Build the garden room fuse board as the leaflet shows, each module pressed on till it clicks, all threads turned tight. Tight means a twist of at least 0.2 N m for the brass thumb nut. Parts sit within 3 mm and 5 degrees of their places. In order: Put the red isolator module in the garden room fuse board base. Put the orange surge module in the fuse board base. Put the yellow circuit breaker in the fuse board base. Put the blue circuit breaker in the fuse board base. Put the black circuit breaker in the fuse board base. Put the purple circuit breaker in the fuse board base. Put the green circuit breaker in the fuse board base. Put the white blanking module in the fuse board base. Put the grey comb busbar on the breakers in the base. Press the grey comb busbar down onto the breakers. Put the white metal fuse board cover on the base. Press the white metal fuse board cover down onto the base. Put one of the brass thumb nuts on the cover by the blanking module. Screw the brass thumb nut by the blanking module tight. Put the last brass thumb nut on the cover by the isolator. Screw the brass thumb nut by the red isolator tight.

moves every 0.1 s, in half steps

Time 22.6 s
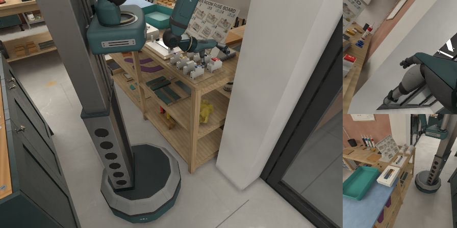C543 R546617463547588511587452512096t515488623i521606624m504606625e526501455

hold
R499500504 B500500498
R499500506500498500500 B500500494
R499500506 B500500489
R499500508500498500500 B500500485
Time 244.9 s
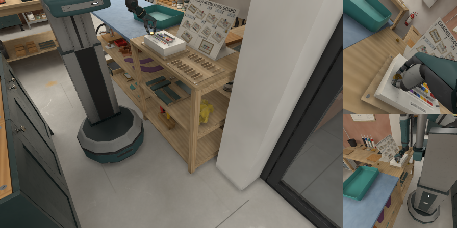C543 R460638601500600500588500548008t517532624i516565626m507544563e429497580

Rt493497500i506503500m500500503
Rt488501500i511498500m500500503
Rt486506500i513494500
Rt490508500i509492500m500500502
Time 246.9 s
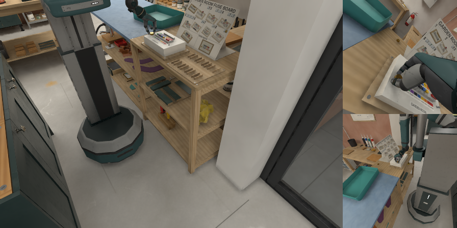C543 R460638601500600500588501548010t519531624i515567626m507544570e429497580

R500500498t488498500i510500500
Rt484504500i514496500
Rt486507500i513494500
Rt494509500i505492500
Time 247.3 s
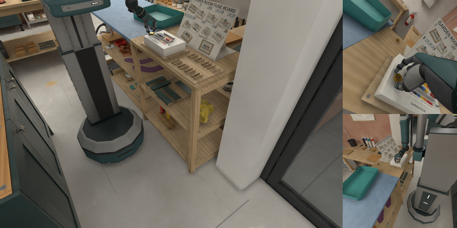C543 R460638601500600500588501548010t506530624i527566626m507544570e429497579

Rt505513499i497487498
Rt512516497i492483495
Rt515512498i493488496
Rt514512498
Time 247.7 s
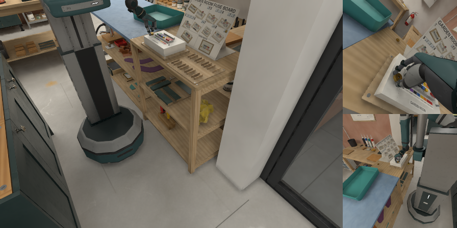C543 R460638601499600500588501548000t504536624i528557625m507544570e429497579

Rt513512497
Rt512513496i495490496
Rt512514495i494489495
Rt512515494i494489495
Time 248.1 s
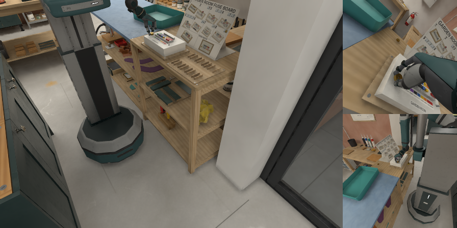C543 R459638601499600500588501548002t509534625i525558625m507544570e429497580

Rt512516494i494488495
hold
Rt511517494i496487495
R506498491t500512495i498489496
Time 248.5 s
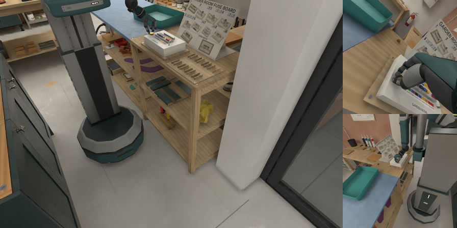C543 R459638602499600500587501549000t521539623i519558625m507544570e428497580

Rt498503498i498497498
Rt496487503i498508501
Rt496481504i497513502
hold
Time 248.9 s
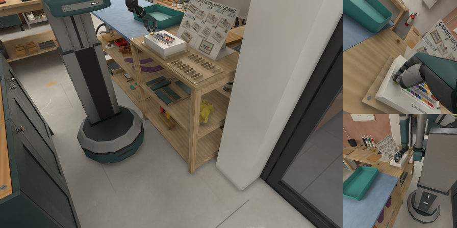C543 R460638602500600500587500548000t523544620i517560625m507544570e428497580

Ri499506501
R495502493t490486504i501502500
hold
Rt503504499i500499500
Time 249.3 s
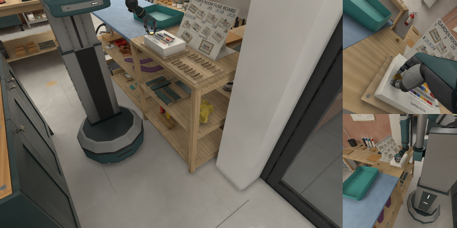C543 R460638601500600500588500548013t518529624i516569626m507544570e429497579

Rt499499500i499499499m500500502
R498500502t496497500m500500504
Rt493493501
Rt496494501i500501500
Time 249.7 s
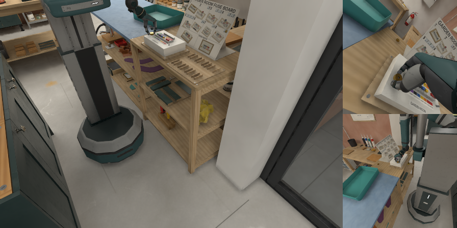C543 R460638601500600500588501548014t516528624i515568625m507543573e429497580

R500500498i500501500
Rt500498500
R500502500
hold
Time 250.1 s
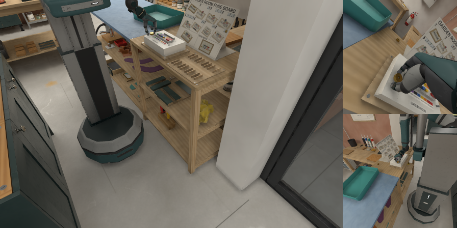C543 R460638601500600500588501548018t515524624i515569625m507544574e429497580

hold
R500500500
R500502498
hold
R500500500
hold
hold
Ri500501500
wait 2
Rt500501500
Rt500505500i500497500
hold
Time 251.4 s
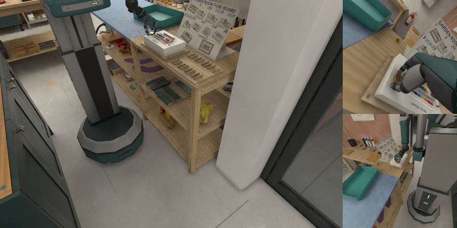C543 R460638601500600500588500548017t515525624i515569625m507544574e429498580

Ri500496500
Rt500504500i500496500
Rt500504500i500496500
Ri500501500
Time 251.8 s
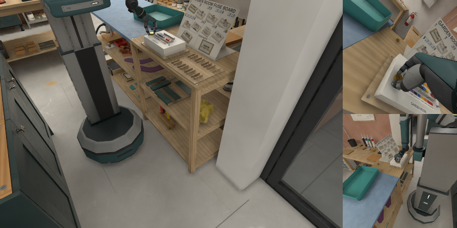C543 R460638601500600500588500548010t515530625i515566626m507544574e429498580

Rt500502499i500497499
R500502498t500508498i501491498m500500498
Rt501513496i502485496m500500497
Rt501514496i502485496
R498502498t501514495i502485495m500500497
Rm500500497
R500504498m500500497
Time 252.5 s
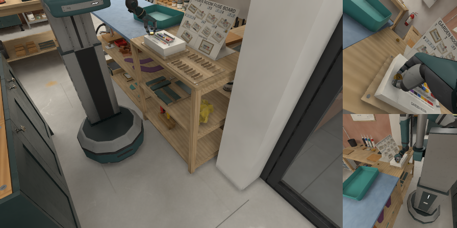C543 R460638601500600500588500548007t516532624i515565625m507544571e429498580

Rm500500497
R498502498
Rm500500497
hold
R500502500i502485496m500500497
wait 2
R500504498t501514496m500501498
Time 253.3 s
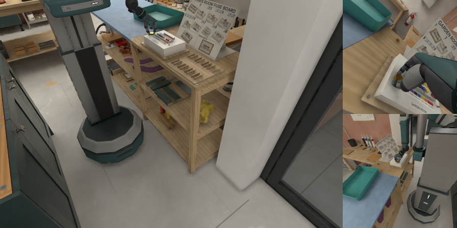C543 R460638601500600500588500548008t516532624i515564625m507544564e429498580

hold
R498502498
hold
hold
R500500500500500500500
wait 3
Rt501511497i502488497
Rt500504499i501496499
R500498500t500499500i500501500
Rt500497500i500503500
Rt500495500i500505500
Rt500490500i500508500m500499505
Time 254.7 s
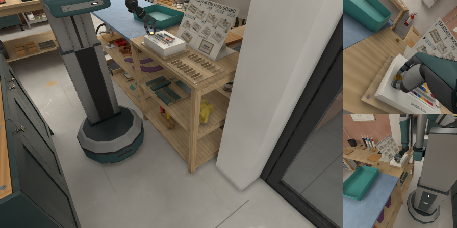C543 R460638601500600500588500548012t515529624i515567625m507545563e429498580

Rt500492500i500506500m500498507
Rm499499509
hold
Rm499500505
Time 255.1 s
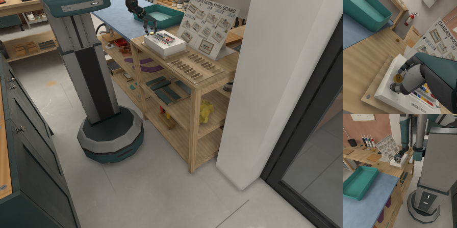C543 R460638601500600500588500548023t515521624i515573625m506543571e429498580

Rm500500502
Rm500500502
R500498498
R500486498
R500470500
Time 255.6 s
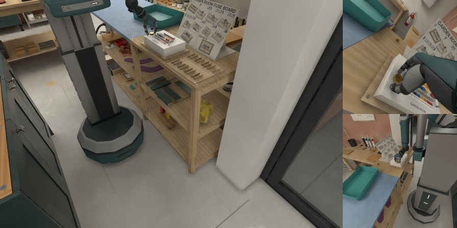C543 R460637601500600500588500548023t515520624i515574625m506543574e428497579

R498450500
R498436500
R498452500
R500480500
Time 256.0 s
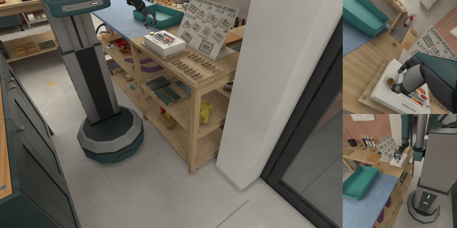C543 R460626601500600500588500548023t515520624i515574625m506543574e423487577

hold
hold
R530500531500498500500
R560500562500494500500
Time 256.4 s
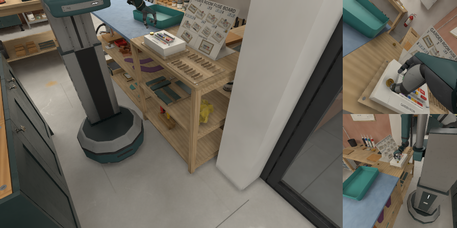C543 R462626603500600500587500548023t515520624i515574625m506543574e423487577

R579500579500494500500
R579498579500494500500
R577498577500494500500
R575498578502494498500
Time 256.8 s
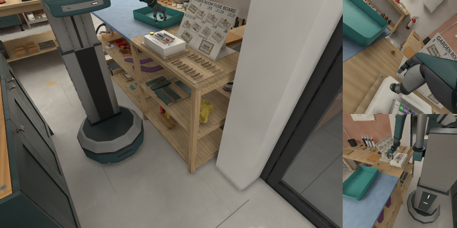C543 R478626619499600500585501552023t515520624i515574625m506543574e425493582

R577498577502496498500
R577500579502496498500
R577500579500496500500
R577498577500496500500
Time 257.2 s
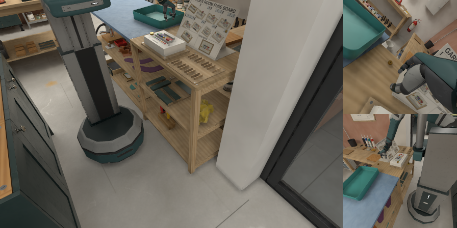C543 R494626635499600500583501555023t515520624i515574625m506543574e428504587

R577498577502496498500
R575504576
R567526567502498498500
R555554555
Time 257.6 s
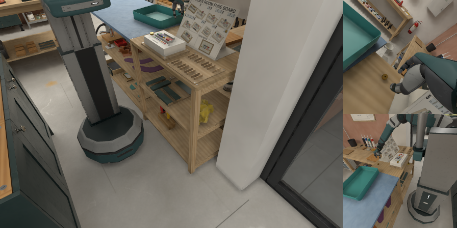C543 R510628651499600500582501557023t515520624i515574625m506543574e431521591

R532584533
R512594512502500498500
R500566500
R500528498
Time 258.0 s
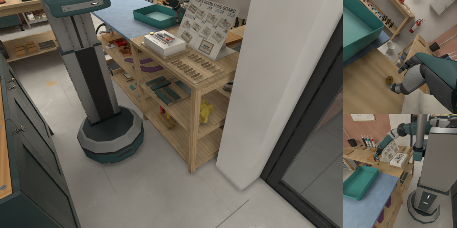C543 R514644655499600500582501557023t515520624i515574625m506543574e432543593

hold
hold
R500522502500498500500
R501544506
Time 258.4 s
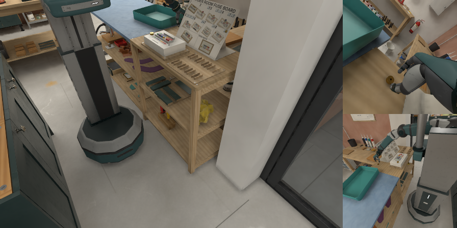C543 R514646655500600500582500558023t515520624i515574625m506543574e432545593

R499552506
R501538504
R500520500
hold
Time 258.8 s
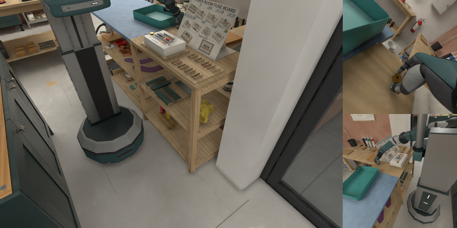C543 R514654656500600500581500558023t515520624i515574625m506543574e430558592

R500500500
Rt500504500i500496500
hold
Ri500496500
Rt500503500i500496500
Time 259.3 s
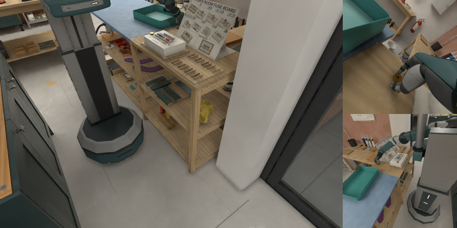C543 R514654656500600500581500558018t515524624i515570625m506543574e430558592

Rt500503500i500496500
Ri500496500
Rt500503500i500495500
Rt500503500i500495500
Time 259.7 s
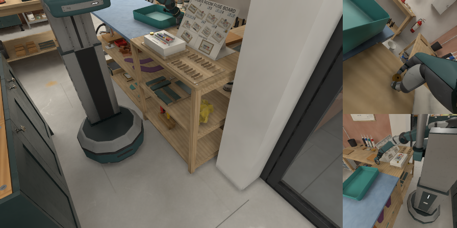C543 R514654656500600500581500558014t516526624i516567625m506543574e430558592

Rt500503500i500495500
Rt499500500i500498499
Rt500504499i501494498m500500499
Rt500509498i501491497m500500497
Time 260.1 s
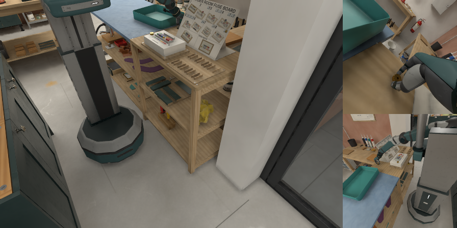C543 R514654656500600500581500558012t515527624i516564625m506543574e430558592

Rt501510497i501491497
Rt501511498i501491498m500500497
Rm500500497
Rt501507499i501494499m500500497
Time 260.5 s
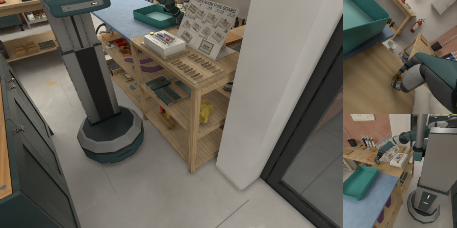C543 R514654656500600500581500558010t515528624i516563625m506543571e430558592

Rt500503499i500496499m500500497
R500494500m500500497
R500472498m500501498
R500442498
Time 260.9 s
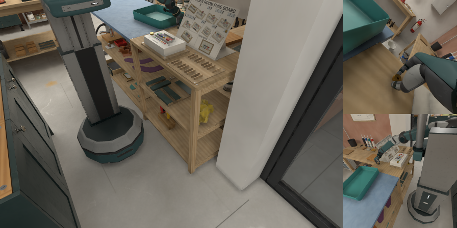C543 R514652656500600500581500558012t515527624i515564625m506544567e431555592

R500410500t501505499
R497394496
R483400475500502500500
R466422447t501506499i501495499
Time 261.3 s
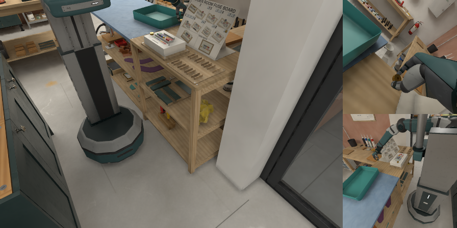C543 R514635655501600500582499558012t516527624i515564625m506544566e432530592

R449456420498506502500t500507498i501494498m500500499
R440484405498508502500t500508498i501493498m500500498
R441498397498508502500t500509498i501491498m500500497
R450500391498510502500t501510498i501491498
